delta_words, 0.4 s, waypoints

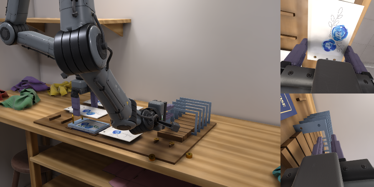R 107 350 1029, 51 11 85, 7 -99 9, 21. L -214 367 1095, 0 100 0, -54 0 -84, 91. Base. Camera 452, 0 27 96, 100 0 0

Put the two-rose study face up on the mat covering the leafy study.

R right 11 down 3 tipaway 3 cw 1 tipright 3 L right 0 tipaway 0 close 8 B500500500
